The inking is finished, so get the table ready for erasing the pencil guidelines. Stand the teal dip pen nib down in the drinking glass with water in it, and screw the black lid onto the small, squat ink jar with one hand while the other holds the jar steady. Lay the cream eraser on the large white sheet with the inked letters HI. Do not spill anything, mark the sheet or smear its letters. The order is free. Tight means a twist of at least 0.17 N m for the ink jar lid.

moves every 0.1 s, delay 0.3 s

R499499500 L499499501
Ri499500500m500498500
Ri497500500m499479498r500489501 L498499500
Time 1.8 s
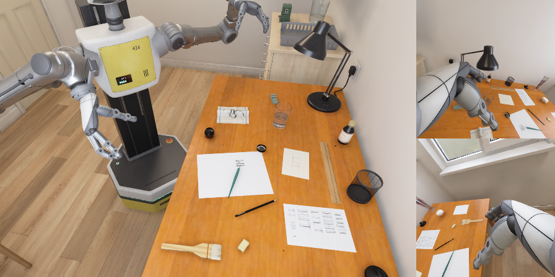C544 R441621379574567502472534410104t509490633i525612635m507613635r489613631e331608388 L547599520498561421400499503103t509510633i525388635m507387635r489387631e527639611

Ri494500500m498453484r499455493 L498499500
R498500501i493500499m500441458r499437468
Rm501457454r500445443
Rm502481466r501474449
Rm501496486r501494475
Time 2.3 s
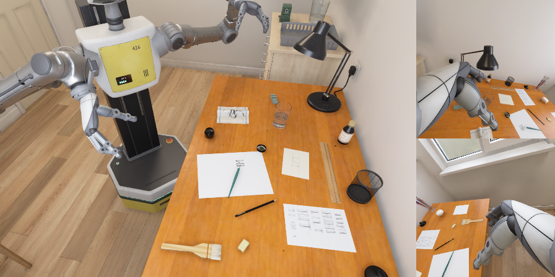C544 R441621379574567502472534410083t509490633i519612635m505566619r488569623e331608388 L547599520498561421400499502103t509510633i525388635m507387635r489387631e527639611

R499499500m500499493r501499493
Rm500500495r501500497
hold
R499503501r500501498e501504500 L499503501e500504500
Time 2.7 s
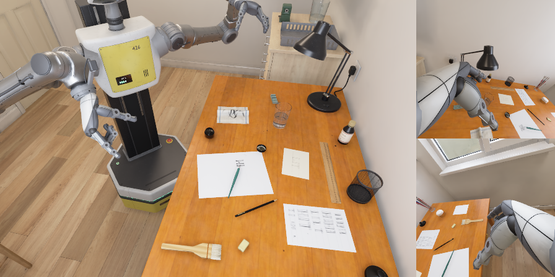C544 R441621379574567502472534410074t509490633i517612634m507547584r489543575e331608388 L547599520498561421400499502103t509510633i525388635m507387635r489387631e527639611

R499510501e500511500 L499510501e500510500
R499517500e500519500 L499516500e501517500
R499522500e500523500 L498521500e500522499
R499525500e499523500 L498525500e498525500
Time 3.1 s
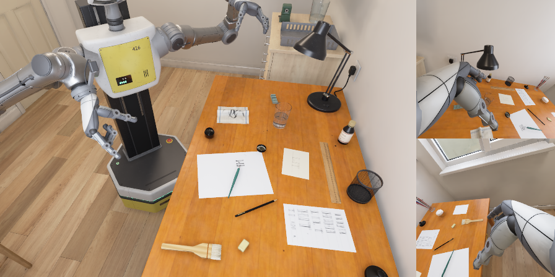C544 R441623379574567502472534410074t509490633i517612634m507547581r489543572e331610388 L547602521498561421400499502103t509510633i525388635m507387635r489387631e527642611

R498522501e499522500 L499522501e499523501
R498520501e500522500 L499520501e500521500
R499519501e501521500 L498519500e500519500
R499519500e501520500 L499518500e500518500
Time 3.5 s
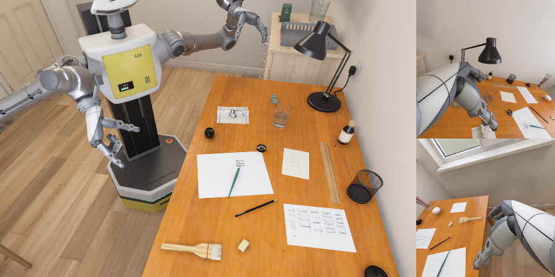C544 R441634379574567502472534410074t509490633i517612634m507547581r489543572e330620388 L547612520498561421400499502103t509510633i525388635m507387635r489387631e526652611

R499518500e500519500 L499517501e501518500
R499518500e500520500 L498518501e501519500
R499520501e500522500 L498520500e501521500
R499519501e501522500 L499518500e501519499
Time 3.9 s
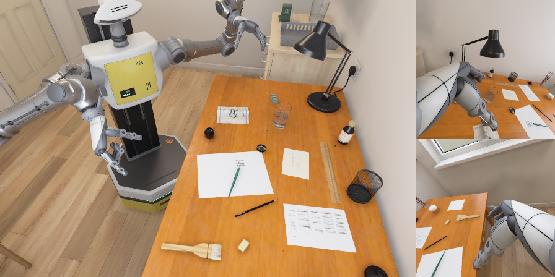C544 R441642379574567502472534410074t509490633i517612634m507547581r489543572e331628388 L547621520498561421400499502103t509510633i525388635m507387635r489387631e526661611

R499513500e501517500 L499513500e502514499
R498506500e501510500 Le503507499
hold
L499499501
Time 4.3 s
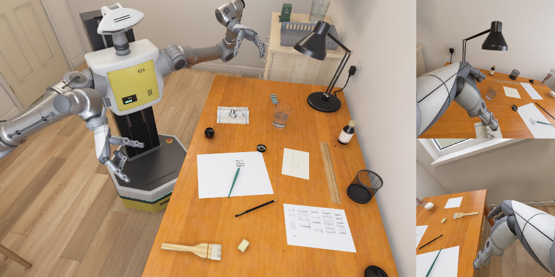C544 R441650379574567502472534410074t509490633i517612634m507547581r489543572e331637388 L547629520498561421400499503103t509510633i525388635m507387635r489387631e527669611

hold
hold
hold
R507503496499501500500t500503501i499493502
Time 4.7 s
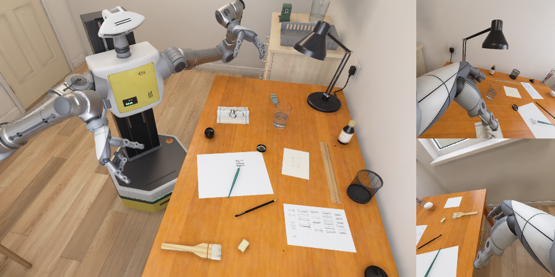C544 R441651379574567502472534410074t509490633i517612634m507547581r489543572e331638388 L547629520498561421400499502103t509510633i525388635m507387635r489387631e527669611

R517506491497502500500t501507501i499490502
R528510486496503501500t502510501i500487501
R536514482495504501500t502511500i500488500
R540516479494504501500t501509500i500490500
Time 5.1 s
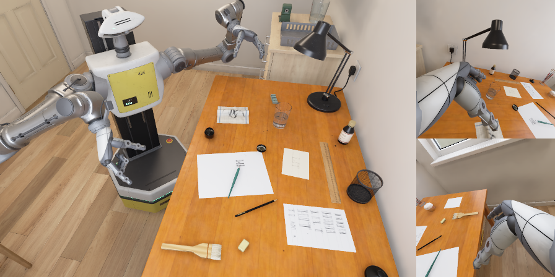C544 R444652377574567500471532410068t509493634i516607635m507547581r489543572e335639387 L547629520498561421400499502103t509510633i525388635m507387635r489387631e527669611

R541516478494505501500t502509500i500491500
R542515478494505500500t502509500i500490500
R542516478493505500500t502510500i500496500
R541516478493505500500t502509500i500496500
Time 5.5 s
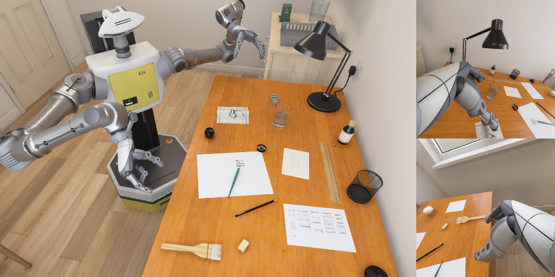C544 R462659367572569491465525410048t511505634i516592636m507547581r489543572e353642384 L547629520498561421400499502103t509510633i525388635m507387635r489387631e527669611

R542516478493505501500t500502500i500495500
R542516478493505501500t500510499i501484498m500500497r500500497
R542516478493505500500t500499500i500499500m500500499r500500499
R542516478493504500500t500498500i500502500r500500501
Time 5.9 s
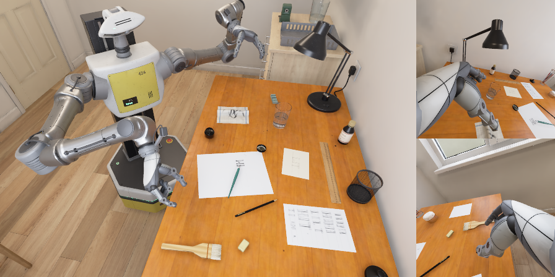C544 R481667357570569480458516410035t513516634i516585636m507547581r489543572e372644384 L547629520498561421400499502103t509510633i525388635m507387635r489387631e527669611

R542516478494504500500t499498500i499508501m500500502r500500502
R540516480494505500500r500500501e548497517 Le500500500
R536514482494505501500e546487520 Le500500500
R527509486495503500500e537485518
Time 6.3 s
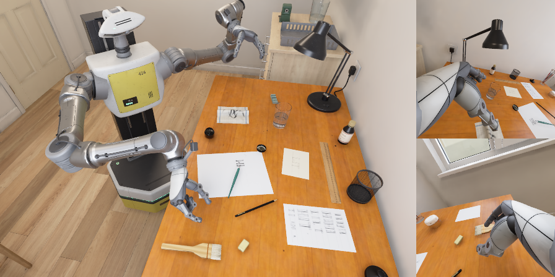C544 R500674346567567469453507412033t513515634i516583635m507547580r489543572e392647388 L547629520498561421400499502103t509510633i525388635m507387635r489387631e527669611

R516505490497502500500e526490514
R506501494e515496508
R501500498499501499500
hold
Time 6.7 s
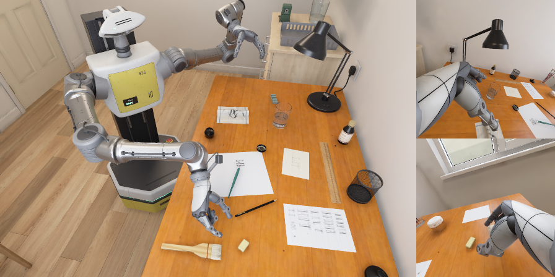C544 R513679339564566462449500414033t513517634i516585636m507547580r489543572e408641395 L547629520498561421400499502103t509510633i525388635m507387635r489387631e527669611

hold
hold
hold
R498498501
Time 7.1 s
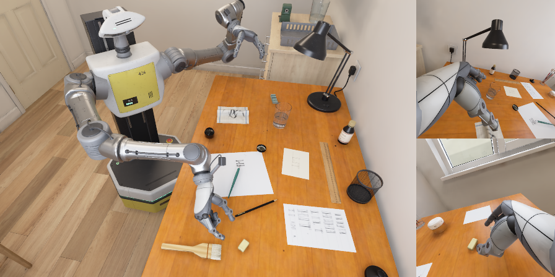C544 R513679339565565461448500415033t513517634i516585636m507547580r489543572e409641396 L547629520498561421400499502103t509510633i525388635m507387635r489387631e527669611

hold
R498498500
hold
hold
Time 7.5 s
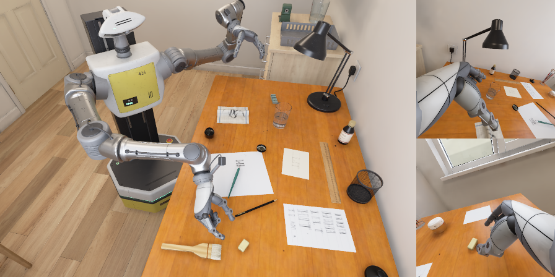C544 R513679339565565461448500415033t513517634i516585636m507547580r489543572e409641396 L547629520498561421400499502103t509510633i525388635m507387635r489387631e527669611

hold
R504504497
R509509494500500501500
R514514491501500502500
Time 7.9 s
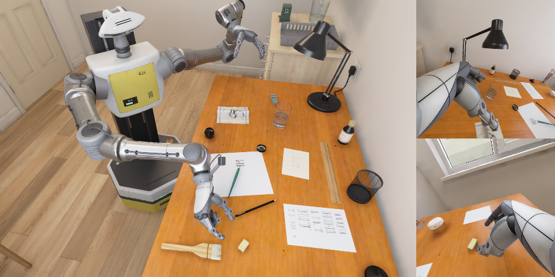C544 R513679339565565461448500415033t513517634i516585636m507547580r489543572e409641396 L547629520498561421400499502103t509510633i525388635m507387635r489387631e527669611

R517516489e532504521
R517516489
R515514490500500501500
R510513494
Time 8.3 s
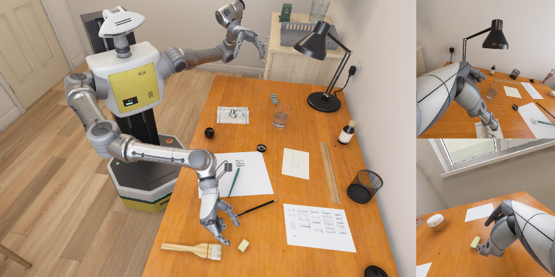C544 R519686335563567462448500415033t513517634i516585636m507547580r489543572e418643402 L547629520498561421400499502103t509510633i525388635m507387635r489387631e527669611

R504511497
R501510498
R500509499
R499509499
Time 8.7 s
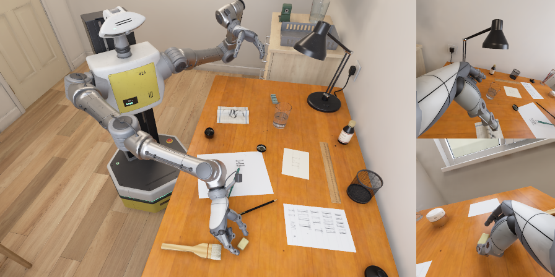C544 R525692331563568462448500414033t513517634i516585636m507547580r489543572e429647411 L547629520498561421400499502103t509510633i525388635m507387635r489387631e527669611

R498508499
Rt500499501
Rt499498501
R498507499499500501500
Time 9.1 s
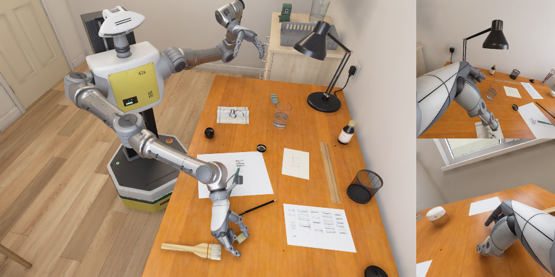C544 R526692331564567462448501414032t513518634i516585636m507547580r489543572e431647414 L546629521498561421400499502103t509510633i525388635m507387635r489387631e527669611

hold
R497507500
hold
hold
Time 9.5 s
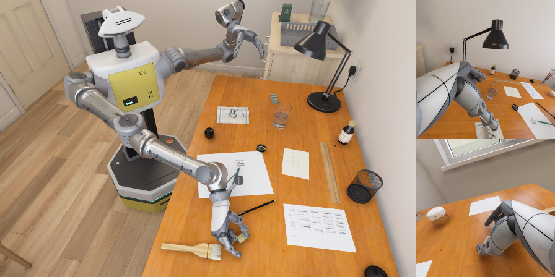C544 R526693331564567463448501414032t513517634i516585636m507547580r489543572e432647414 L547629521498561421400499502103t509510633i525388635m507387635r489387631e527669611

R496497501
R496489502499499502500t500499500i500497500
R495485502499494501500t500504500i500494500
R493484503499489500500
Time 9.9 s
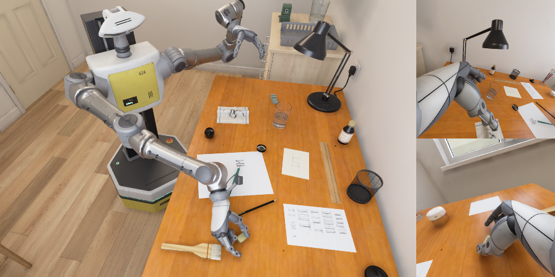C544 R525692331563568462448501415032t513518634i516585636m507547580r489543572e431647413 L547629521498561421400499502103t509510633i525388635m507387635r489387631e527669611

R491490502500485500500t501505500 L497498501
R491495501500482500500t500502499i500496499
R491497501500481499500t500506499i501492499m500500498r500500498
R491497500500480499500t500501500i500499500m500501500r500500499
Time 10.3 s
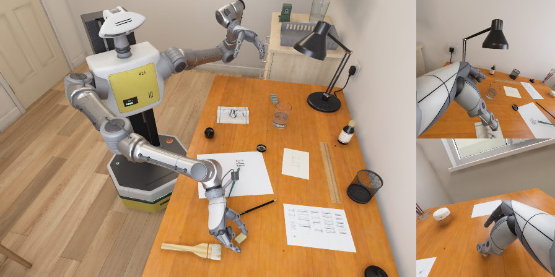C544 R524687332567568471461500408026t514521634i516580636m507547580r489543572e419645402 L547629520498561421400499502103t509510633i525388635m507387635r489387631e527669611

R491498500500480499500i500502500m500500501r500500501
R492498500501481499500m500500501r500500501
R492497500501481499500 L499499501
R492498500500481499500
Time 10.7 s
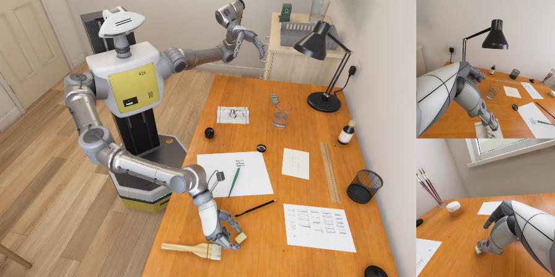C544 R521687333573568491488500401022t514524634i517577635m507547580r489543571e405648394 L547629520498561421400499503103t509510633i525388635m507387635r489387631e527669611

R492497499500481499500
R493497499500482499500
R494498500500487499500
R495499500500492498500
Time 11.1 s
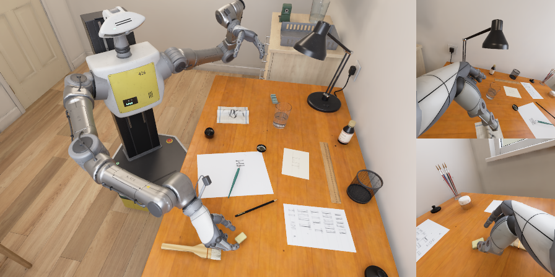C544 R519686334573568510513500401024t514523634i517578635m507547580r489543571e400652392 L547629521498561421400499503103t509510633i525388635m507387635r489387631e527669611

R497499500500496498500
R498500500
hold
R499499502500500500500
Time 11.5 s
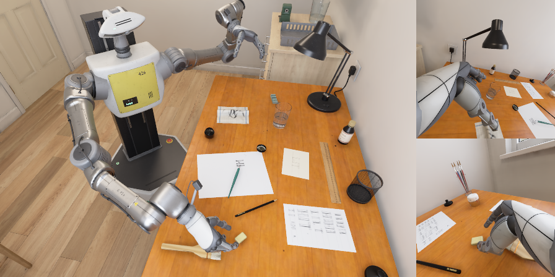C544 R517686334571567523530500405024t514523634i517579635m507547580r489543571e399659392 L547629521498561421400499502103t509510633i525388635m507387635r489387631e527669611

hold
R504503502 L498499500
R510508503
R515512505
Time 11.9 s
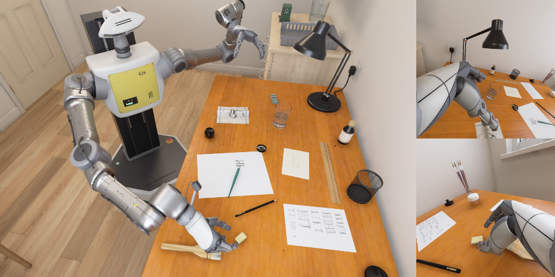C544 R517686334571567523531500405024t514523634i517579635m507547580r489543571e399659392 L547629521498561421400499502103t509510633i525388635m507387635r489387631e527669611

R515513505
R511512504
R506511502
R502510502
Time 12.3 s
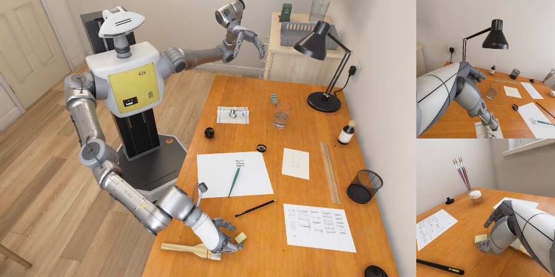C544 R523691336570567523531500405024t514523634i517579635m507547580r489543571e407661396 L547629520498561421400499502103t509510633i525388635m507387635r489387631e527669611

R501509502
hold
R500507501
hold
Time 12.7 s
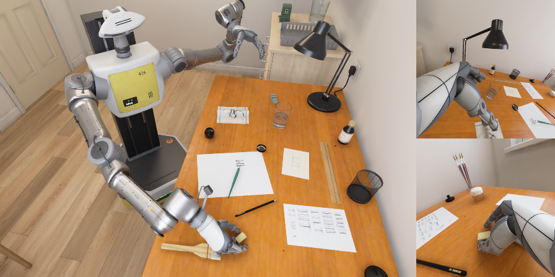C544 R525694336571567523531500405023t514524634i517579635m507547580r489543571e411662399 L546629521498561421400499502103t509510633i525388635m507387635r489387631e527669611

hold
R499502502t500498500
R497498503t500500501i500499500
R497497503t501503500i500496500
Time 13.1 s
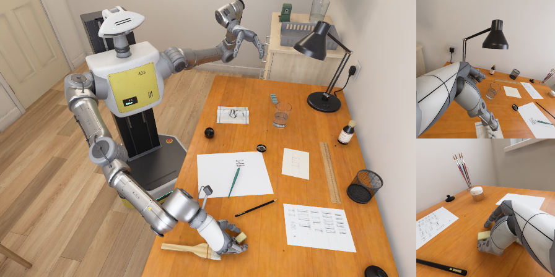C544 R525694336571567523531501405023t514524634i517579635m507547580r489543571e411662399 L546629521498561421400499502103t509510633i525388635m507387635r489387631e527669611

hold
Rt501504500i500496500
Ri499496500
Rt500503500i499496500
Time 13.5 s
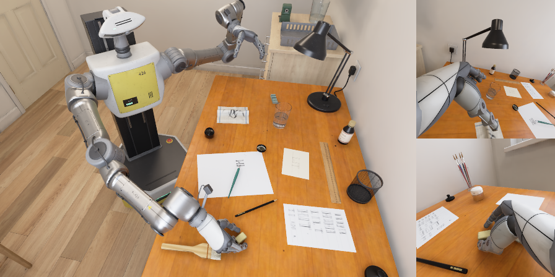C544 R525694337570567523531500405019t515527634i517576635m507547580r489543571e408662397 L547629520498561421400499502103t509510633i525388635m507387635r489387631e527669611

Rt501503500i500496500
Rt500503500i500495500
Rt500503500i500495500
Rt500503500i500495500
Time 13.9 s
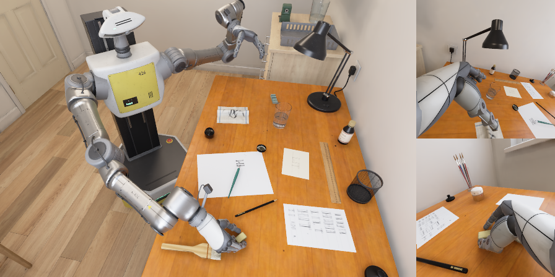C544 R525694337571567523531500405013t515530634i516572635m507547580r489543571e408662397 L547629520498561421400499502103t509510633i525388635m507387635r489387631e527669611

Rt501503500i501495500
Rt500502499i501497499
Rt500505499i501494498m500500497r500500497
hold
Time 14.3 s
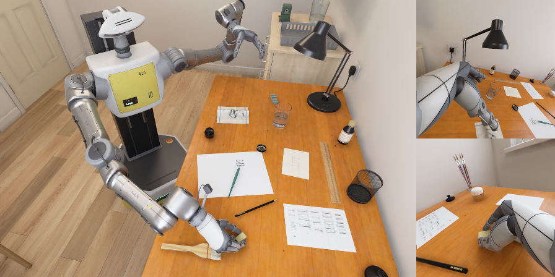C544 R525694337571567523530500405009t516532634i516568636m507547580r489543571e408662397 L547629520498561421400499502103t509510633i525388635m507387635r489387631e527669611

Rt501507498i501494498m500500496r500500497
Rt501507498m500500497r500500497
Rt501507498m500500497r500500497
Ri500494499m500500497r500500497
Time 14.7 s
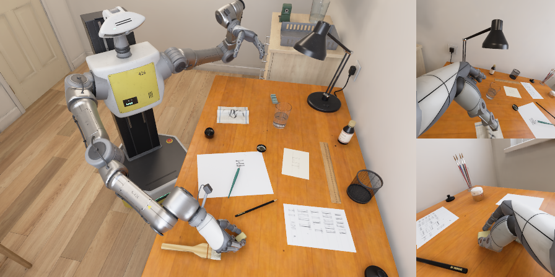C544 R525694337571567523530500405008t516533634i517566635m507547577r489543569e408662397 L547629520498561421400499502103t509510633i525388635m507387635r489387631e527669611

Rt501507499m500500497r500501497
Rm500500497r500501497
Rt501507498i501493498m500500497
Rt501508498i501492498m500500497r500501498
